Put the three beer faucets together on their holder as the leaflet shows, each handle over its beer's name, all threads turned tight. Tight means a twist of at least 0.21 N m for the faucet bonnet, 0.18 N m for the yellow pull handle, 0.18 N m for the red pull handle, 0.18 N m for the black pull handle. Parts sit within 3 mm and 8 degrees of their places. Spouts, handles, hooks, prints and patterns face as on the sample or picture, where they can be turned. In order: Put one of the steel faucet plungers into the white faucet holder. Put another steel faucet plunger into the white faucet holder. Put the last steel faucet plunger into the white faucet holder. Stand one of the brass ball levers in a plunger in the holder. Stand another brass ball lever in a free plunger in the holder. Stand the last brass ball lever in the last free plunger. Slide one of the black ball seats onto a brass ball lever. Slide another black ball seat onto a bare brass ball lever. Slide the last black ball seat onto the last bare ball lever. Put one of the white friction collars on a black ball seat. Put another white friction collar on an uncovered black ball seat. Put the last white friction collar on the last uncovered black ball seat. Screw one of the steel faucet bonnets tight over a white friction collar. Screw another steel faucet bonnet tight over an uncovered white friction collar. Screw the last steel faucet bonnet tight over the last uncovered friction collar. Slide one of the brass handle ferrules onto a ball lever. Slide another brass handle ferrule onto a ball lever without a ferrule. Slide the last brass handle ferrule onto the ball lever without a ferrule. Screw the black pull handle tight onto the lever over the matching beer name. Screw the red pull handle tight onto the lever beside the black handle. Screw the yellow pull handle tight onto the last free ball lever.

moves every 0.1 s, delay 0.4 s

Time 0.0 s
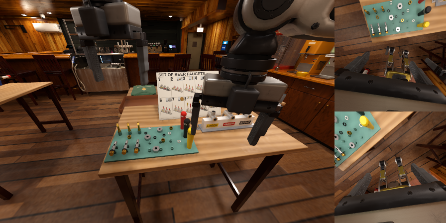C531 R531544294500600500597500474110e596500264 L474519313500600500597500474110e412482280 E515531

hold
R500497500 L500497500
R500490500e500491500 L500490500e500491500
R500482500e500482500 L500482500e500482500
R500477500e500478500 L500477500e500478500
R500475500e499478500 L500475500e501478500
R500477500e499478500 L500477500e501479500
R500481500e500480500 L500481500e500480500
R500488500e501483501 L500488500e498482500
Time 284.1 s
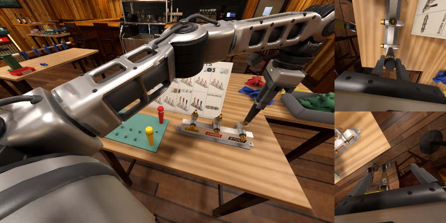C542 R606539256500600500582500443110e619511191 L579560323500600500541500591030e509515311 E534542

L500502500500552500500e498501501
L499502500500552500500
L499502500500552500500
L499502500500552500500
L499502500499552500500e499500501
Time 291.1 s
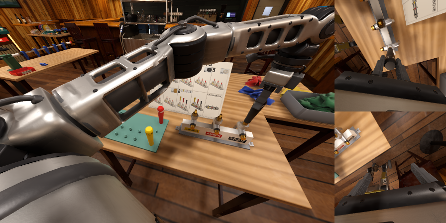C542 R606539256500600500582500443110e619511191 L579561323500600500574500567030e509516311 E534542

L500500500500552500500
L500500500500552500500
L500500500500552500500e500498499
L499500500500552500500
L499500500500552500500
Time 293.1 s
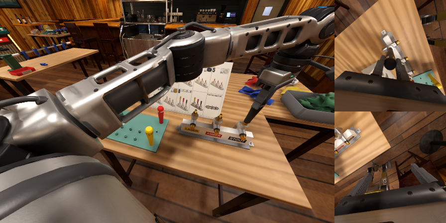C542 R606538256500600500582500443110e619511191 L579561323500600500408500460029e509517312 E534542

L500500500500551500500
L500500501500552500500
L500500500500549500500
L500500500500530500500
L500500500500510500500
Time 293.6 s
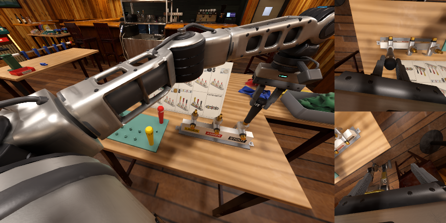C542 R606538256500600500582500443110e619511191 L579561323500600500416500554029e509518312 E534542

hold
hold
L500500500500500500510
hold
hold
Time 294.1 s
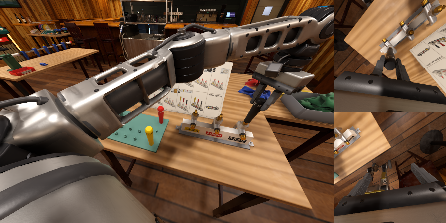C542 R606538256500600500582500443110e619511191 L579561323500600500467500594029e509518312 E534542

hold
L500500500500488500500
L500500500500468500500e499497500
L500500500500453500500
L500500500500449500500
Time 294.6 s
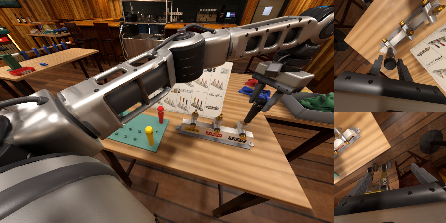C542 R606538256500600500582500443110e619511191 L579561323500600500467500594039e509518312 E534542

L500500500500449500500
L500500500500448500500e500498500
L500500500500448500500
L500500500500448500500
L500500500500448500500
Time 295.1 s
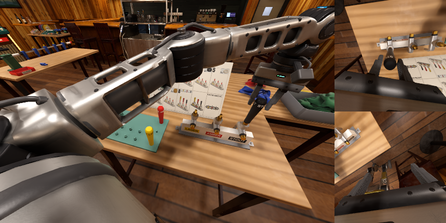C542 R606538256500600500582500443110e619511191 L579561323500600500413500550039e509518312 E534542

L500500500500448500500e500497500
L500500500500449500500
L500500500500449500500
L500500500500448500500
L500500500500448500500e501497499
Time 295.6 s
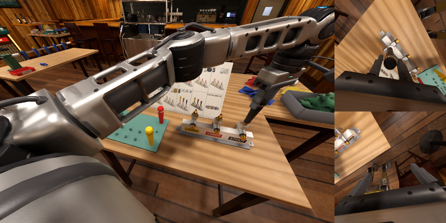C542 R606539256500600500582500443110e619511191 L579561323500600500410500455039e509518312 E534542

L500500500500448500500
L500500500500448500500
L500500500500449500500
L500500500500449500500
L500500500500448500500e499496499
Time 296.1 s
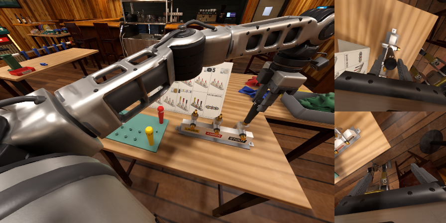C542 R606539256500600500582500443110e619511191 L579561323500600500487500401039e509517312 E534542

L500500500500448500500
L500500500500448500500
L500500500500448499500
L500500500500449499500
L499500500500449500500e499497500
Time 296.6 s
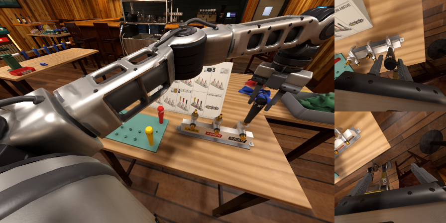C542 R606538256500600500582500443110e619511191 L579561323500600500575501434039e509516311 E534542

L500500500500448500500
L501500500500448500500
L500500500500460500500
L500500500500481500500
hold
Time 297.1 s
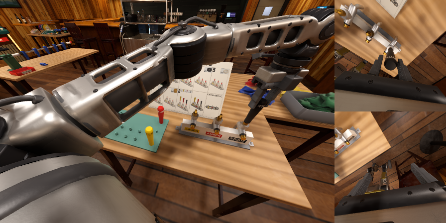C542 R606538256500600500582500443110e619511191 L579561323500600500597500526039e509516311 E534542

hold
L500500500500500500460
hold
hold
hold
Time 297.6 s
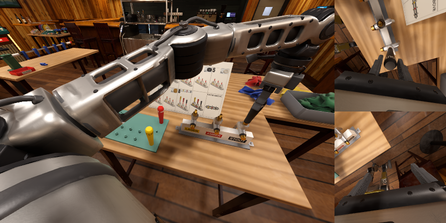C542 R606538256500600500582500443110e619511191 L579561323500600500575500567039e509516311 E534542

L500500500500512500500
L500500500500533500500e499498500
L500500500500547500500
L500500500500551500500
L500500500500552500500
L500500500500552500500
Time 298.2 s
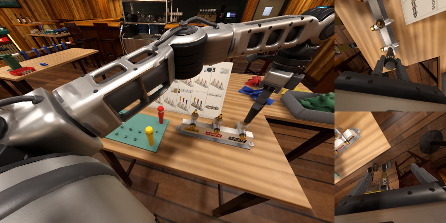C542 R606538256500600500582500443110e619511191 L579561323500600500579500561030e509516311 E534542

L500500500500552500500e500499500
L499500500500552500500
L499500500500552500500
L500500500500551501500
L499500500500551501500
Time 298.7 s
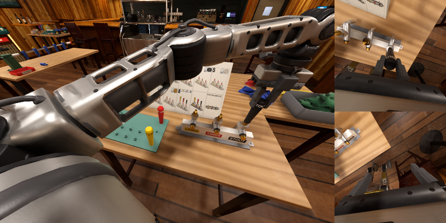C542 R606539256500600500582500443110e619511191 L579561323500600500593500463030e509516311 E534542

L499500500500552500500e499498501
L499500500500552500500
L499500500500552501500
L499500500500552501500
L499500500500552500500
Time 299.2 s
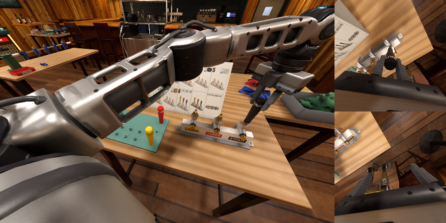C542 R606538256500600500582500443110e619511191 L580561323500600500530500405030e509517312 E534542

L499500500500552500500e501498500
L499500500500551501500
L499500500500551500500
L499500500500552500500
L500500500501552500500
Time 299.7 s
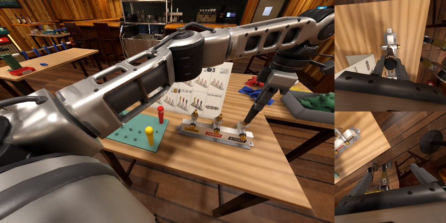C542 R606539256500600500582500443110e619511191 L579561323501600500437500422030e509518312 E534542

L500500500501552500500e502497499
L500500501500552500500
L500500501500552500500
L500500500501552500500
L500500500500552500500
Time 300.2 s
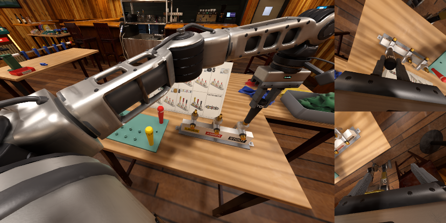C542 R606539256500600500582500443110e619511191 L579561323500600500400500509030e509518312 E534542

L500500501500540500500
L500500500501519500500
hold
hold
L500500500500500500510
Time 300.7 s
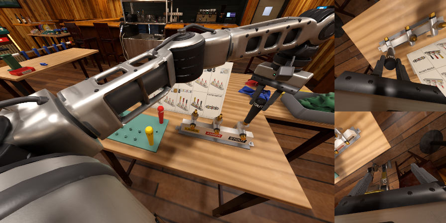C542 R606538256500600500582500443110e619511191 L579561323500600499452500588030e509519311 E534542

hold
hold
L500500500
L500500500500496500500
L500500500500478500500e499496500
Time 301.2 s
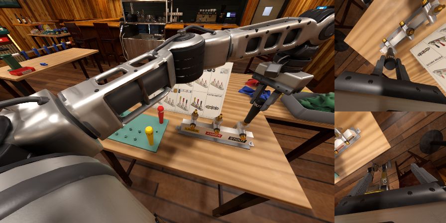C542 R606538256500600500582500443110e619511191 L579561323500600500468500595040e509519311 E534542

L500500500500459500500
L500500500500450500500
L500500500500448500500
L500500500500448500500
L500500500500448500500e499497500
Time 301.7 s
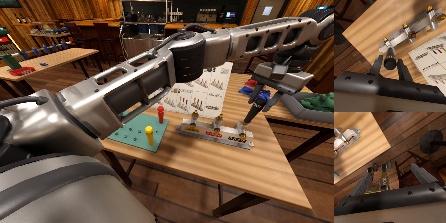C542 R606538256500600500582500443110e619511191 L579561323500600500447500585040e509518311 E534542

L500500500500448500500
L500499500500449500500
L500500500500449500500
L500500500500448500500
L500500500500448500500e500498500
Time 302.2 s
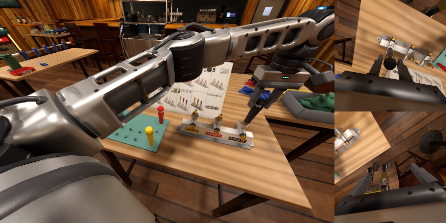C542 R606539256500600500582500443110e619511191 L579561323500600500400500493040e509518312 E534542

L500500500500448500500
L500500500500448500500
L500500500500448500500e500497499
L500500500500448500500
L500500500500449500500
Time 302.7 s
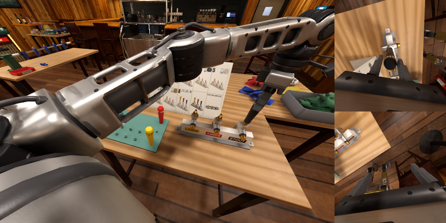C542 R606539256500600500582500443110e619511191 L579561323500600500442500419040e509518312 E534542

L500501500499449500500
L500500500500448500500e501497499
L500500500500448500500
L500499500500448500500
L500500500500448500500
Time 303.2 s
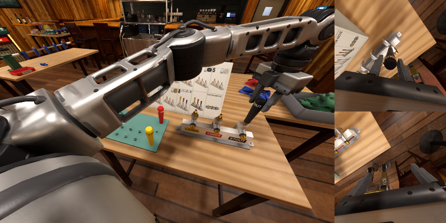C542 R606539256500600500582500443110e619511191 L579561323500600500535500406040e509517312 E534542

L500500500500448500500e499496499
L500500500500449500500
L500500500500449500500
L500500500500448499500
L500500500500451499500
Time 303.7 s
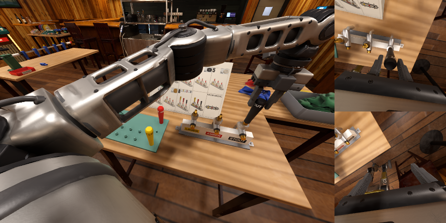C542 R606539256500600500582500443110e619511191 L579561323500600500597500478040e509517311 E534542

L500500500500470500500
hold
L500500500500499500500
L500500500500500500460
hold
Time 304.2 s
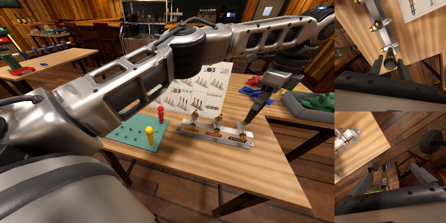C542 R606538256500600500582500443110e619511191 L579561323500600500577500564040e509516311 E534542

hold
hold
L500500500500504500500
L500500500500522500500
L500500500500541500500e500498500
L500500500500550500500
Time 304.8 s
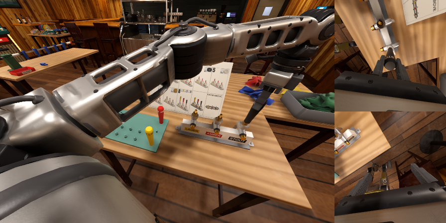C542 R606538256500600500582500443110e619511191 L579561323500600500574500567029e509516311 E534542

L500500500500551500500
L500500500500552500500
L500500500500552500500
L499500500500552500500e499499501
L499500500500552500500
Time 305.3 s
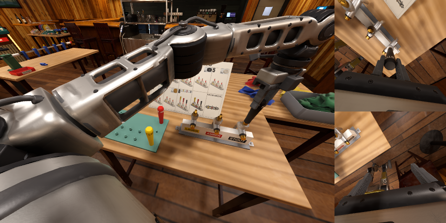C542 R606539256500600500582500443110e619511191 L579561323500600500599500511029e509516311 E534542

L499500500500552500500
L499500500500551500500
L499500500500551500500
L499500500500552500500e500498500
L499500500500552500500
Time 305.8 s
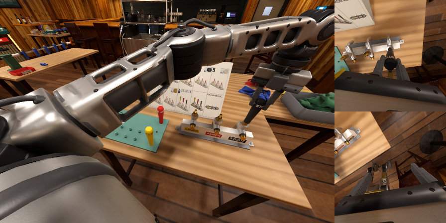C542 R606539256500600500582500443110e619511191 L579561323500600500572500430029e508517312 E534542

L499500500500552500500
L499500500500552500500
L499500500500552500500
L499500500500551500500e501498500
L499500501500551500500
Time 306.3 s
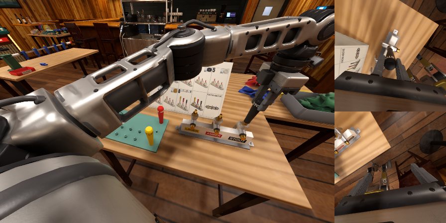C542 R606539256500600500582500443110e619511191 L579561323500600500482500402029e509517312 E534542

L499500501500552500500
L499500501500552500500
L499500501500552500500
L500500501500552500500e500498499
L500500501500551500500
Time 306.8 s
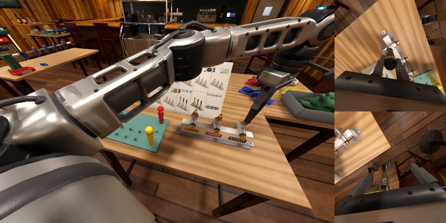C542 R606538256500600500582500443110e619511191 L579561323500600500408500460029e509518312 E534542

L500500501500551500500
L500500501500552500500
L500500500500549500500
L500500500500530500500
L500500500500510500500
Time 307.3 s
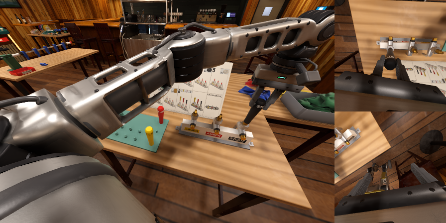C542 R606539256500600500582500443110e619511191 L579562323500600500416500554029e509518312 E534542

hold
hold
L500500500500500500510
hold
hold
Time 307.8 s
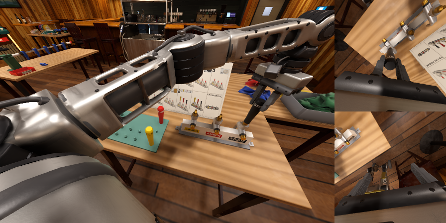C542 R606539256500600500582500443110e619511191 L579562323500600500467500594029e509519312 E534542

hold
L500500500500489500500
L500500500500468500500e499497500
L500500500500453500500
L500500500500449500500
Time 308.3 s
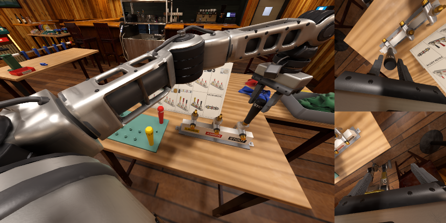C542 R606539256500600500582500443110e619511191 L579562323500600500467500594039e509519312 E534542

L500500500500449500500
L500500500500449500500e499497500
L500500500500449500500
L500500500500449500500
L500500500500449500500
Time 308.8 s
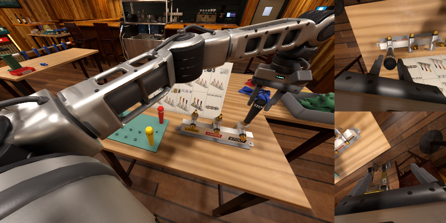C542 R606539256500600500582500443110e619511191 L579562323500600500414500550039e509519312 E534542

L500500500500448500500
L500500500500448500500e499498500
L500500500500449500500
L500500500500449500500
L500500500500449500500e500497499
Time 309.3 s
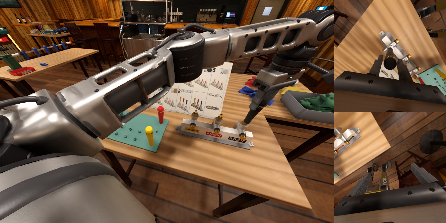C542 R606539256500600500582500443110e619511191 L579562323500600500414500448039e509518312 E534542

L500500500500449500500
L500499500500449500500
L500500500500449500500
L500501500500448500500
L500500500500448500500e499496499
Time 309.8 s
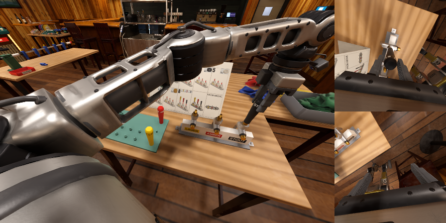C542 R606539256500600500582500443110e619511191 L579562323500600500485500401039e509517312 E534542

L500500500500449500500
L500500500500449500500
L500500500500449500500
L500500500500449499500
L500500500500449499500e499496501
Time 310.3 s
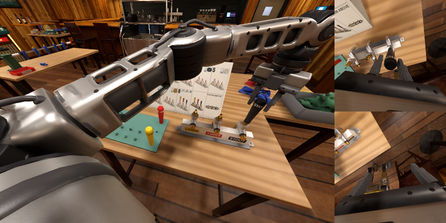C542 R606538256500600500582500443110e619511191 L579561323500600501573501432039e509517311 E534542

L500500500500449500500
L500500500500448500500
L500500500500448500500
L500500500500449500500
L500500500500461500500
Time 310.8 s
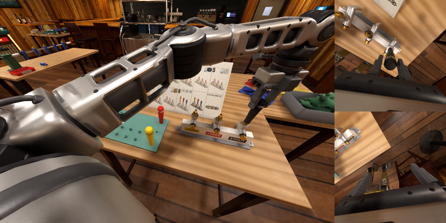C542 R606538256500600500582500443110e619511191 L579562323500600500598500522039e509516311 E534542

L500500500500481500500
hold
hold
L500500500500501500461
hold
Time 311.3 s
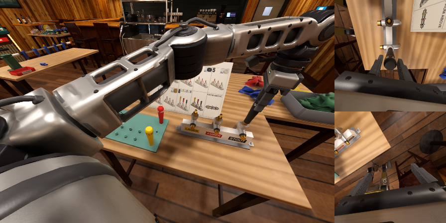C542 R606539256500600500582500443110e619511191 L579562323499600500549500587039e509516311 E534542

hold
hold
L500500500500511500500
L500500500500532500500e498497500
L500500500500546500500
L500500500500551500500
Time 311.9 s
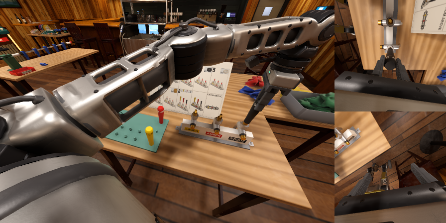C542 R606538256500600500582500443110e619511191 L579562323500600500548500588030e509516311 E534542

L500500500500552500500
L500500500499551500500
L500500500500551500500e500499500
L500500500500551500500
L499500500500551500500
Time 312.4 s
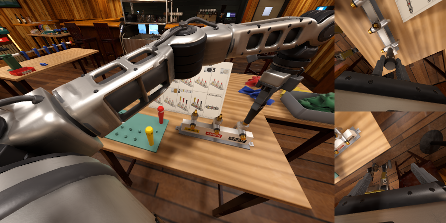C542 R606539256500600500582500443110e619511191 L579562323500600501589500545030e509516311 E534542

L499500500500552500500
L499500500500552501500
L499500500500551501500e500500499
L499500500500551501500
L499500500500551501500
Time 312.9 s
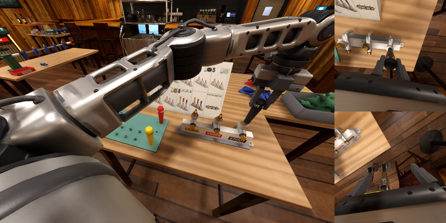C542 R606539256500600500582500443110e619511191 L579562323501600500582500443030e508517312 E534542

L499500500500551501500
L499500500500551500500e500498500
L499500500500551500500
L499500500501552501500
L499500500501552500500
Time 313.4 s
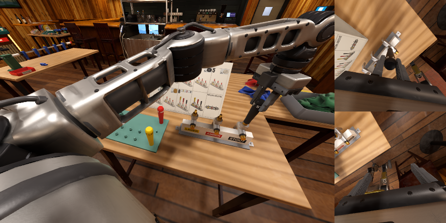C542 R606539256500600500582500443110e619511191 L580562323501600500509500400030e509518312 E534542

L499500501500551500500
L499500501500551500500e502497499
L499500501501551500500
L499500501501551500500
L500500501500551500500
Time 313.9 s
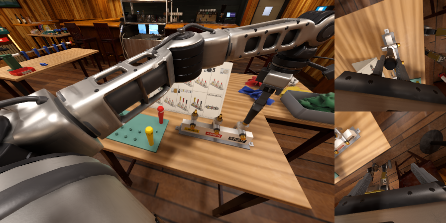C542 R606539256500600500582500443110e619511191 L579562323501600500422500437030e508518312 E534542

L500500501500540500500
L500500501500520500500
hold
hold
L500500500500502500512
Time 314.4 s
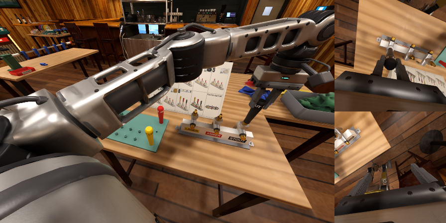C542 R606538256500600500582500443110e619511191 L579562323500600500404500527030e509518312 E534542

hold
hold
L500500500
L500500500500497500500
L500500500500479500500
